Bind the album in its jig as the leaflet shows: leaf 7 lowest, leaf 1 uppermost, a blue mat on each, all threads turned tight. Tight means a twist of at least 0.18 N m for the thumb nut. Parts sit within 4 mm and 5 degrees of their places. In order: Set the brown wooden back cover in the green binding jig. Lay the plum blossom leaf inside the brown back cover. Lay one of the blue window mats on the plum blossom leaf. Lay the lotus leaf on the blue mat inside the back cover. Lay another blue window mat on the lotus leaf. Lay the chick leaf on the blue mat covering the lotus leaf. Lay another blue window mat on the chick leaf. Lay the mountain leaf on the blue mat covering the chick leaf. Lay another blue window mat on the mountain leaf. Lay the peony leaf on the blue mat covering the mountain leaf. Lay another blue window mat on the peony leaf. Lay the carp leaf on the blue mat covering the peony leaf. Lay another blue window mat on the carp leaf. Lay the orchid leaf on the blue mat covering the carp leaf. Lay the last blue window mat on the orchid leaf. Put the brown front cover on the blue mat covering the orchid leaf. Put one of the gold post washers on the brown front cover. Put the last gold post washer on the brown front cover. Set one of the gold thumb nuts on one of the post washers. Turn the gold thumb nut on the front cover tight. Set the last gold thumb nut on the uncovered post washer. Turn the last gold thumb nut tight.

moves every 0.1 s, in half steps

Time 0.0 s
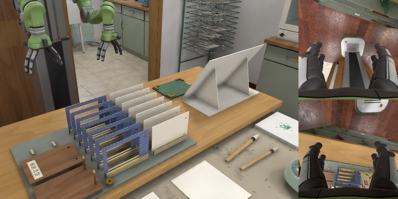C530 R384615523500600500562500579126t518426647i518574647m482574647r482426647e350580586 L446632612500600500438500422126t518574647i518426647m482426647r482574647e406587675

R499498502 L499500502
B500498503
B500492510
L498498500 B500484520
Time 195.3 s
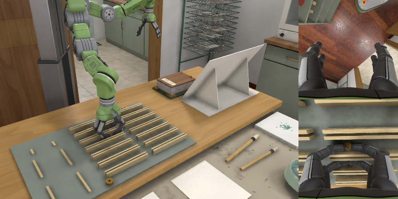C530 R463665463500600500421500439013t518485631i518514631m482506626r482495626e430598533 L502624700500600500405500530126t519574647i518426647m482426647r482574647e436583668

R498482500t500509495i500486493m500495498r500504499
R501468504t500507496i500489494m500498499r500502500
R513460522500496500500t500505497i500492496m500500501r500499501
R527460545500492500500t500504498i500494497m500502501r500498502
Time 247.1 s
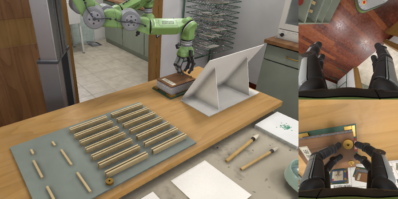C530 R553645587500600500580500560032t518476646i518524647m482524646r482476646e478571571 L501624700500600500404500529126t519574647i518426647m482426647r482574647e434581667

R510498514502376500500
R506498517502376500500
R502498518500378500500
R498498517500378498500
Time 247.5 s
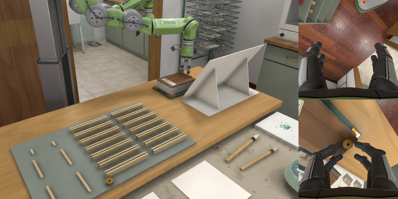C530 R555645590499600500505500600032t518476646i518524647m482524646r482476646e481572573 L501624700500600499404500529126t519574647i518426647m482426647r482574647e434581667

R494498518500376498500
R488500517500376500500
R485498516500376500500
R482498510500378500500
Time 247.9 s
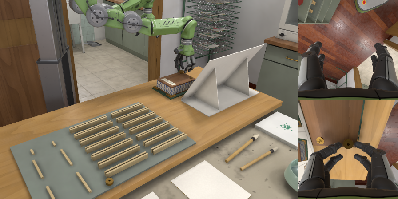C530 R554645594500600500425500566032t518476646i518524647m482524646r482476646e479575574 L501624700500600499404500529126t519574647i518426647m482426647r482574647e434581667

R479498507500378500500
R478498503500378500500
R477500499500378500500t500502500i500497500m500498500r500502500
R480500492500378500500t500508500i500492500m500492500r500508500
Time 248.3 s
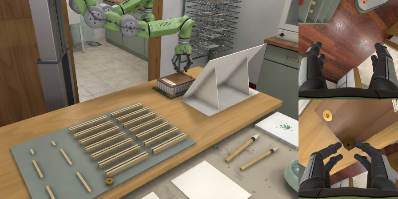C530 R550645595500600500401500485031t518477646i518524647m482523646r482477646e475580574 L501624700500600499404500529126t519574647i518426647m482426647r482574647e434581667

R481502490500386500500t500506500i500494500m500495500r500505500
R489500490500426500500t500508498i500487496m500488497r500512497
R495502495500478500500t500518492i500472487m500474488r500526488
R505502503500544500500t500528485i500460476m500462477r500537477
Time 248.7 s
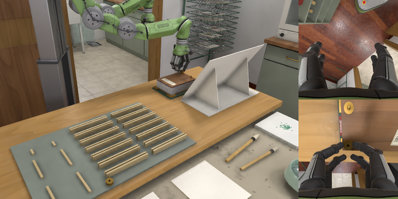C530 R548645594500600500423500437019t518483646i518517646m482508643r482492643e473583573 L500624700500600499404500529126t519574647i518426647m482426647r482574647e434581667

R512502507500594500500t500529484i500459474r500530480
R516502506500618500500t501531483i500457473m500471481r500528481
R517500502502624500500t501530484r500528482
R518500496502624500500m500472481
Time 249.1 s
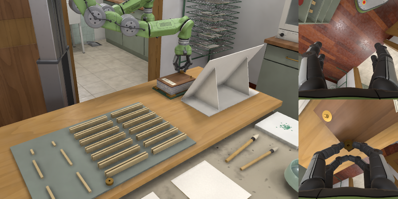C530 R551645595500600500400500507017t519484645i518517646m482505641r482495641e477579575 L500624700500600499404500529126t519574647i518426647m482426647r482574647e434581667

R517500492500622500500
R514500489500622500500
R511500487500624500500
R508500484500624500500
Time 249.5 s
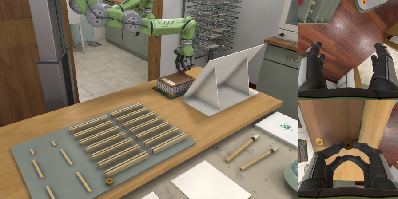C530 R554646593499600500442500582017t519484645i518517646m482505641r482495641e480573574 L500624700500600499404500529126t519574647i518426647m482426647r482574647e434581667

R506500480500622498500
R501500479500622498500
R497500480500624500500
R493502481500624500500
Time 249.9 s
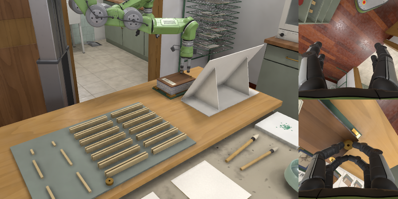C530 R555646589499600500526500596017t519484645i518517646m482505641r482495641e481570572 L500624700500600499404500529126t519574647i518426647m482426647r482574647e434581667

R490502482500624500500
R486500483500624498500
R483500488500624498500
R482502492500622500500
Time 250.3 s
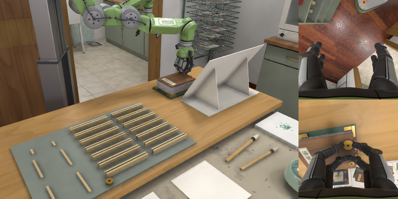C530 R552646587500600500592500540017t519484645i518517646m482505641r482495641e478568571 L500624700500600499404500529126t519574647i518426647m482426647r482574647e434581667

R480502494500622500500
R479502499500624500500
R480502503500624500500
R481502507500622502500i501458474
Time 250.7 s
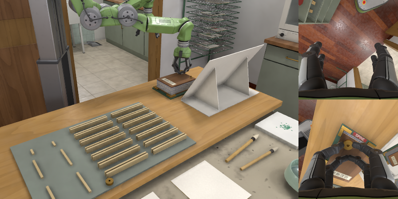C530 R548646587500600501589500455017t519484645i518517646m482505641r482495641e475566570 L500624701500600499404500529126t519574647i518426647m482426647r482574647e434581667

R484500510499622502500
R487502513498624500500i501458474
R491502514498624500500t499530483i501458473
R495502515500624500500i501458474
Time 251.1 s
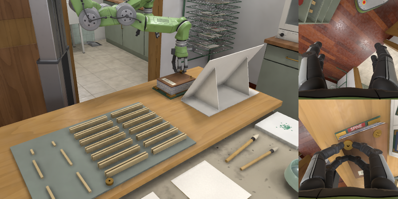C530 R546646590500600500522500402017t518484645i518517646m482505641r482495641e473565572 L500624701500600499404500529126t519574647i518426647m482426647r482574647e434581667

R499502515500616500500t500523489i501466483m500478487r500522487
R500500508500574500500t501508497i500487496m500492496r500508496
R499500502500528500500t501500500i500500501m500501500r500500501
Rt501499500i500501500r500499500
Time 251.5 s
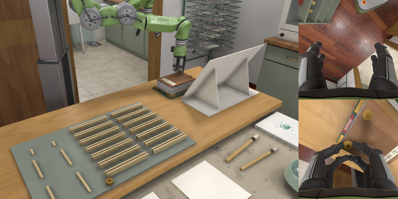C530 R546646592500600500467500406020t518482646i518518647m482506642r482494642e473565573 L500624701500600499404500529126t519574647i518426647m482426647r482574647e434581667

Rt501499500i500501500m500501500r500499500
Rt500498499i500501499m500501499r500498499
Rt500495500i500504500m500507501r500493501
Rt500494501i500506500m500512503r500488503
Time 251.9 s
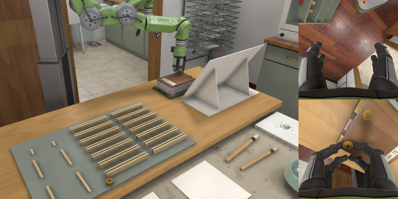C530 R546646592500600500467500405025t519479645i518520646m482509642r482491642e473565573 L501624700500600499404500529126t519574647i518426647m482426647r482574647e434581667

Rt500496501i500504500m500512504r500488504
Rt500500501m500509503r500491503
Rt500501500m500506502r500494502
Re498548499
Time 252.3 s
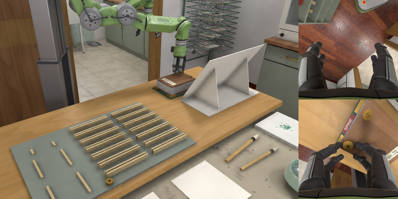C530 R546646592500600500468500405032t519476647i518524646m482521646r482478646e473565573 L500624700500600499404500529126t519574647i518426647m482426647r482574647e434581667

Re498548499
hold
Rm500501500r500499500
R497498497500492500500e501508498
R496496491500452500500
